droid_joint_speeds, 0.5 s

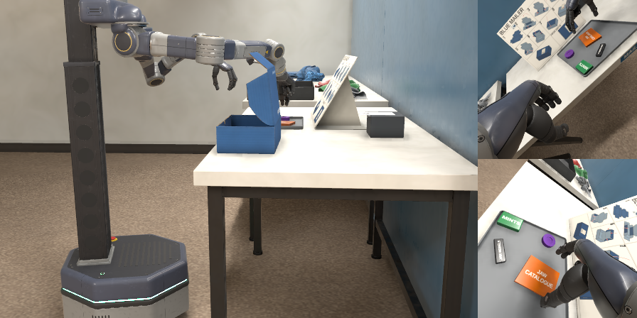R joints 27 84 -88 60 101 -56 -29, 630 -80 867, 0 0 -100, 55 84 0, 89, tips 15 -5 125, 23 99 126, 6 99 126, -10 40 66, -21 39 59. L joints 74 62 -68 115 68 -82 5, 447 258 910, 0 -1 -100, -91 42 0, 41, tips 15 -19 124, 21 -75 126, 4 -75 125, -13 -76 122, -27 -77 109. Torso joints 489. Base. Camera 199 -2081 1090, 13 97 -21, 99 -14 -1

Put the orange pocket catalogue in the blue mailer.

[-0.03, -0.24, -0.04, -0.09, -0.12, 0.15, -0.10, 0.07, 0.000, 0.000, 0.000, 0.000, 0.000, 0.000, 0.000, 0.000, 0.000, 0.000, 0.000, 0.000, 0.000, 0.000, 0.000, 0.00, 0.00, 0.00, 0.00, 0.00, 0.00, 0.00, 0.57, 0.000, 0.000, 0.000, 0.000, 0.000, 0.000, 0.000, 0.000, 0.000, 0.000, 0.000, 0.000, 0.000, 0.000, 0.000, 0.000, 0.000, 0.000, 0.000]
